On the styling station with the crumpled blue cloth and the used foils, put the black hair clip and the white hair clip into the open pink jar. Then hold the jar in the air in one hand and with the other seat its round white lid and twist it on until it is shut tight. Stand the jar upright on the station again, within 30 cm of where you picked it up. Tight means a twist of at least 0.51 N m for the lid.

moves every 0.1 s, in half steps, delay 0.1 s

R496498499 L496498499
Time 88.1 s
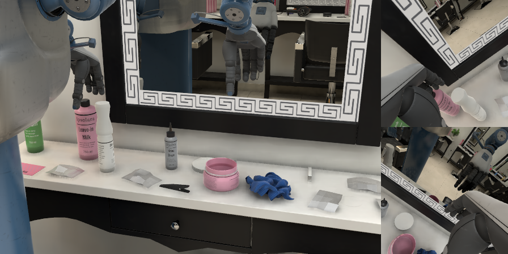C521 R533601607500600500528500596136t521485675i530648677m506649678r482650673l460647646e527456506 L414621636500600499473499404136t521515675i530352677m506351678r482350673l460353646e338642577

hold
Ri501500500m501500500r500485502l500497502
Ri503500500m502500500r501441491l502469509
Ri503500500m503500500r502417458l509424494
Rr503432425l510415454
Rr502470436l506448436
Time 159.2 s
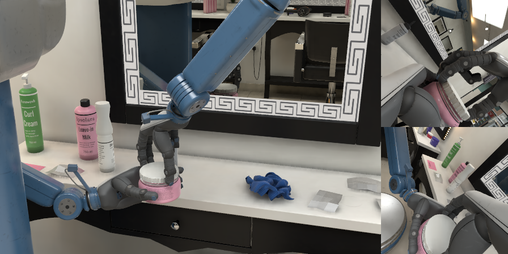C521 R476648555500600500446500584102t522507677i534629678m509631678r486557594l470555584e553497508 L479659553586486451451506413108t521495679i530359679m506373679r483368672l461371654e322613564

Rt501529499i499483501m500485499r500500496l501500496
Rr500500496l501501496
Rt501530498i498483500m500484499r500500496l501501496
Rr500501496
Rr500501496l500501497
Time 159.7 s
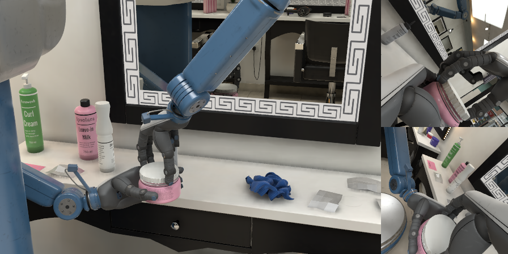C521 R476648555500600500446500584098t522508677i534627678m509628678r486557587l470557578e553497508 L479659553586486451451506413108t521495679i530359679m506373679r483368672l461371654e323613564

Rr500501496l500501497
hold
Rr499501497l500501497 Lt501483501i498509502
hold
Rr499502498l500501498
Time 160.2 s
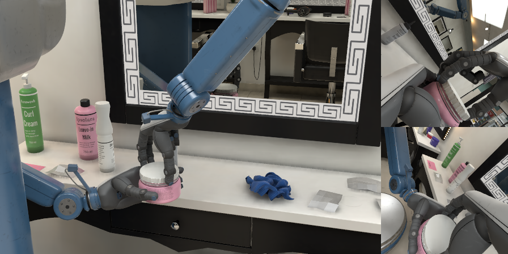C521 R476648555500600500446500584098t522508677i534627678m509628678r486558581l469558573e553497508 L479659553586486451451506413108t521495679i530359679m506373679r483368672l461371654e323613564

R496498499500504500500
R496498499500532500500
R496498500500570500500r500502499l500501500
R496498499501594498500
R498498499501602498500
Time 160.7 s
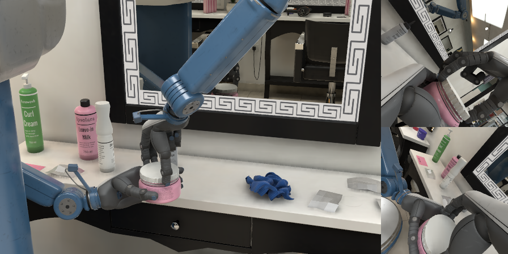C521 R476648556499600499468500595098t521508677i534627678m509628678r486560580l469559572e553500508 L479659553586486451451506413108t521495679i529359679m506373679r483368672l461371654e322613564

R499500497499602497500
R499500497499600497500
R498500495498578495500e487590517
R498500495498540495500
hold
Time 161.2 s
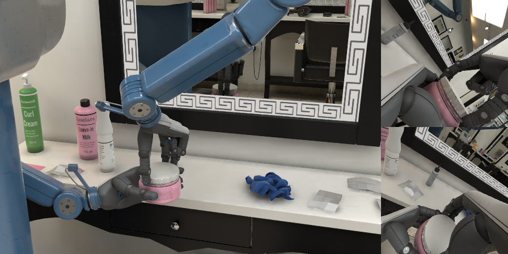C521 R476648556499600500553500585098t522508677i534627678m509628678r486561580l469560572e550523511 L479659553586487450451506413108t522496679i529359679m505374679r483368672l461371654e323613564

R497498497499502497500
hold
R500498496
R500498496498510499500
R499498497498530499500
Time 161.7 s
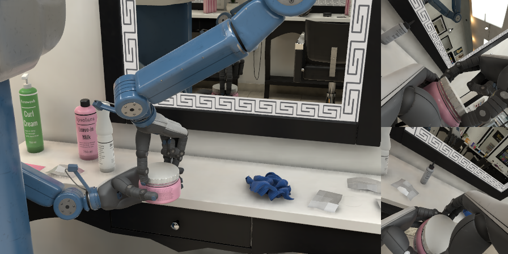C521 R476648556500600500554500584098t522508677i534627678m509628678r486561580l469560572e550524511 L479659553586486450451506413108t522496679i529359679m505374679r483368672l461371654e323613564

R499500497498546499500
R497500497499550497500
R497498497499550497500
R498498495498550499500
R498500495498550499500
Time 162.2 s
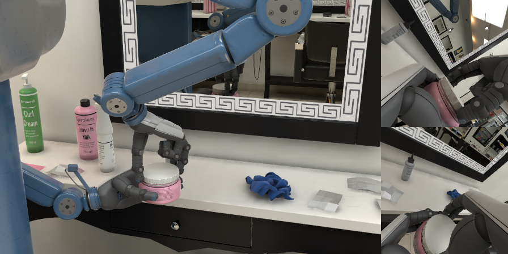C521 R476648556499600501583500556098t522508677i534627678m509628678r486561580l469560572e546537513 L479659553586486450451506413108t521496678i529360679m505374679r483368672l461371654e323613564

R497500497498550499500
R497500497496550499500e484546515
R497498497496552499500
R497498497497542497500
Rt506530498m498484498
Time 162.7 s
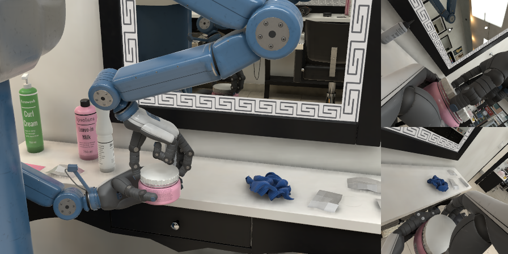C521 R476649556499600501598501519098t519508677i535626678m510629678r486561580l469560572e543547515 L479659552585487450450506414108t521497678i530361680m505375679r483368672l461371654e322613564

R498498499500500500500 L498498499500500500500
Rt508530498
L498498499
R496498499500502500500
hold
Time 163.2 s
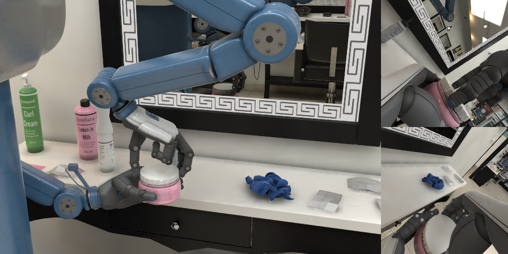C521 R476648556500600501599500514098t520508677i534626678m509628678r486561580l469560572e542548516 L479659552584487448448506415108t522497678i529361680m505375680r483368672l461371654e322613565

hold
R496498499500506500500
R498498499500510500500
R498498499500510500500t507530498
hold
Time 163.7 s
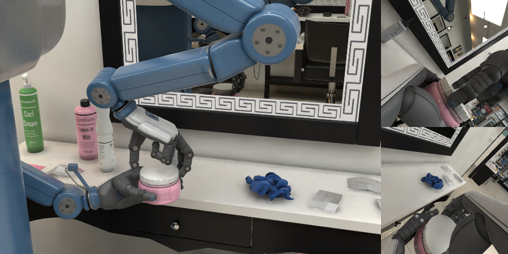C521 R476648556499600501599500512098t519508677i534626678m509629678r486561580l469560572e542548516 L479659552584487448448506415108t522497678i529361680m505375680r483368672l461371654e322613565

R497498497
Rt509531498
Lt499483501i499506501m501508498l499495498
Lt500493501i500503501m500503500l500498499
Lt500501500i500499500m500500501l500499500
Rt509531498 Lm500499500r500499500
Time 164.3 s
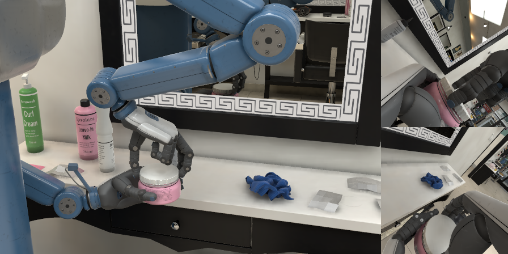C521 R476648556500600501599500511098t521508677i535626678m509628678r486561580l469560572e542548515 L479659552584487448448506415110t522497678i529358679m505374680r483368672l462372655e322613566

Li500502500
Lt500499500i500501500m500499499r500498500l500498499
Rt502531498 Lt500500501i500499500m500498500r500497500l500498499
R497496501 Lt499501501i500497499m500496500r500496500l500497499
Li500496499l501500500
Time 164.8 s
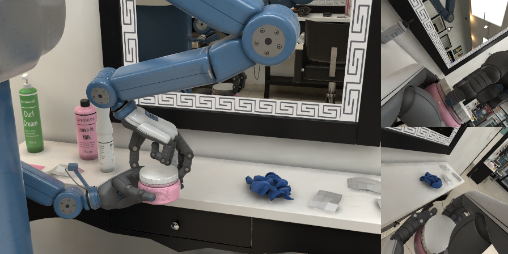C521 R476649556500600501600500510098t525508677i534627678m508628678r486561580l469560572e542549516 L479659552585487449449506414117t522503678i529359679m505372680r482365673l461369653e322613565

Lt499498501i500497499r500498500l501500500
Lt500496501i500497499l500498499
Rt501531498m500486499 L496498500t500504499i500496499m500492499r500492500l499492497
L490498503t500508498i500494498m500486499r500487500l498488495
L487500506t500511497i500494498m500484499l499488494
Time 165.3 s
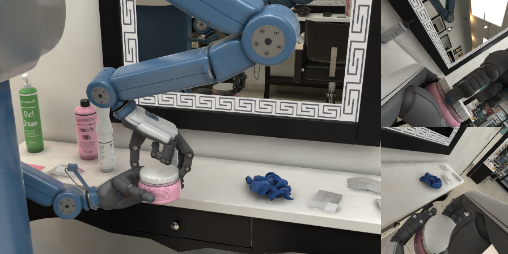C521 R476648556500600501600500510098t525508677i533627678m508628678r486561580l469560572e542549516 L478659553585487449450506414127t521507678i530354678m505364679r482358673l461363651e322613565

L482500508t500507498i500498499
L473500513i500501500
Rt499531498 L463500518
L452498525
L442498529
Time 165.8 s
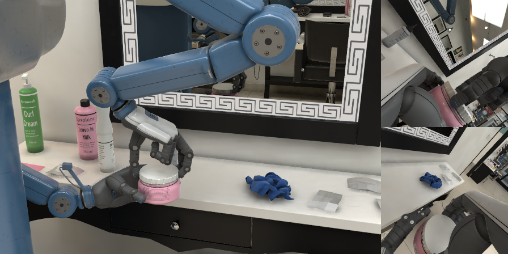C521 R476648556499600501600501509098t524508677i533626678m508628678r486561580l469560572e542549516 L472659556585487449450506414136t521516675i530352677m505352678r482350673l461356647e314613567

R500492500 L433498535
R501484503 L428498539
R510480514 L427496541
R521482529 L429496541
R535490548 L437498536
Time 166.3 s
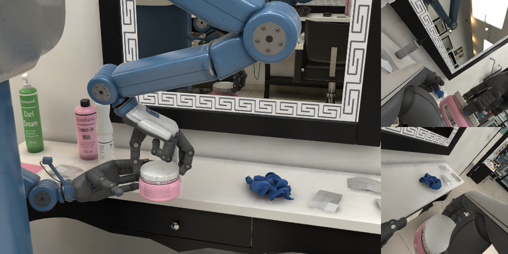C521 R477646557500600501600500509098t523508677i533626678m508628678r486561580l469560572e543547516 L457659565585487449450506414136t521516675i530352677m505352678r482350673l461356647e300612573

R549498562 L448498530
R558506571 L462496520
R566510581t499531498e519466524 L476496512
R569512584e517470523 L486498503
R568510586501500498500e512478524 L494500500
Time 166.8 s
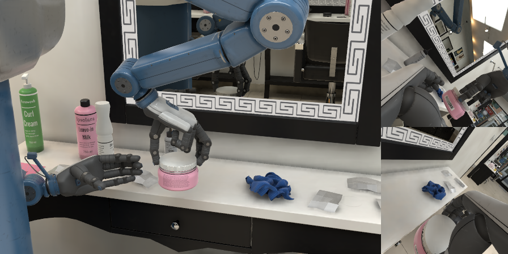C521 R493647576499600500600501509098t522508677i533626678m508628678r486561580l469560572e548538521 L445659572585487449450506414136t521516675i530352677m505351678r482350673l461356647e289610578

R567510583
R567510583
R564514580
R560514574501498498500
R549518562
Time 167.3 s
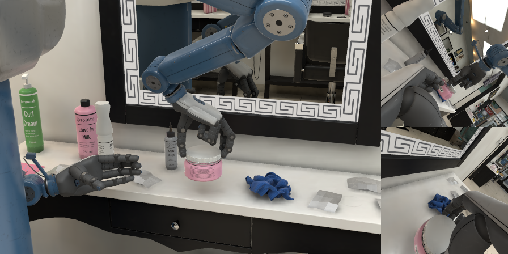C521 R510652598499600500600501509098t521508677i533626678m508628678r486561580l469560572e549536527 L444659572585487449450506414136t521516675i530352677m505351678r482350673l461356647e290610578

R539522549
R523530530
R511534515
R501534503e493520512
R496528499
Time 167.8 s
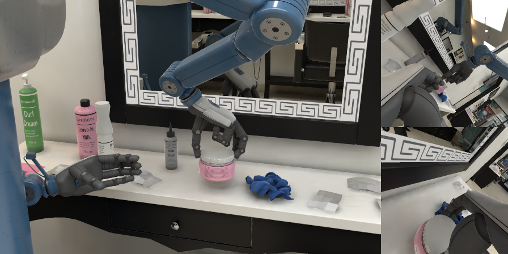C521 R519660608500600499600500510098t521508677i533626678m508628678r486561580l469560572e548541530 L444659572585487449450506414136t521516675i530352677m505351678r482350673l461356647e290610578

R496520499
R499512497
hold
hold
hold
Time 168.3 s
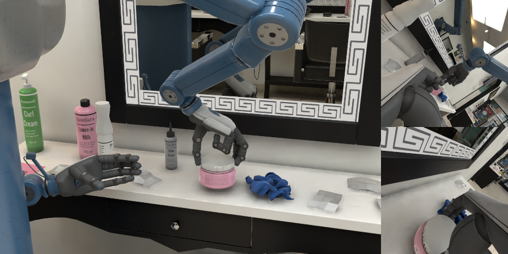C521 R519664608500600500600500510098t521508677i533626678m508628678r486561580l469560572e547542531 L444659572585487449450506414136t521516675i530352677m505351678r482350673l461356647e290610578

hold
R496498499
R496502499
R498506499
R498508499
R498508499
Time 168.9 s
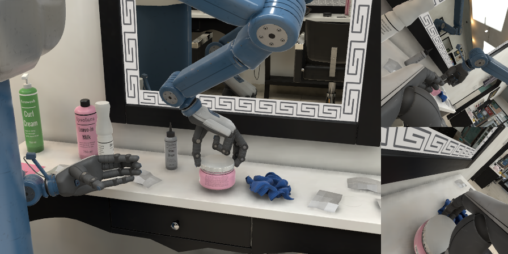C521 R519665608500600500600500510098t521508677i533626678m508628678r486561580l469560572e547543531 L444659572585487449450506414136t521516675i530352677m505351678r482350673l461356647e290610578

R496508499
R496508499
R496506499
R499506497
R499508497
